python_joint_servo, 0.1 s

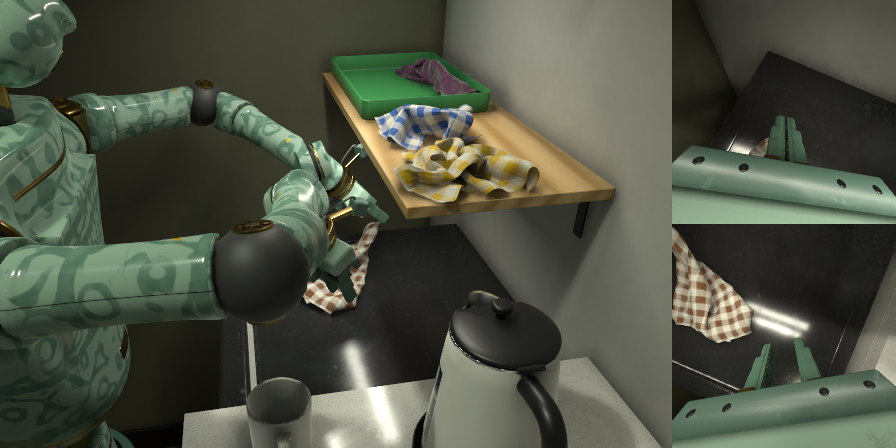R joints 106 21 -106 104 -126 73 37, 512 -17 129, 35 19 -92, 51 -86 1, 29. L joints 94 43 -103 92 58 -66 -83, 663 265 101, 71 11 -70, 15 -99 0, 2. Torso joints 323. Base. Camera 348 -768 679, 18 86 -48, 98 -21 -1
right.servo_j([1.856, 0.371, -1.854, 1.816, -2.202, 1.276, 0.651])
right.gripper.move(0.029)
left.servo_j([1.633, 0.752, -1.803, 1.599, 1.006, -1.148, -1.448])
left.gripper.move(0.002)
torso.move(0.323)
base.move(0.000, 0.000, 0.000)

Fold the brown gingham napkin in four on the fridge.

right.servo_j([1.840, 0.314, -1.837, 1.780, -2.169, 1.232, 0.548])
left.servo_j([1.643, 0.736, -1.810, 1.547, 1.083, -1.120, -1.527])
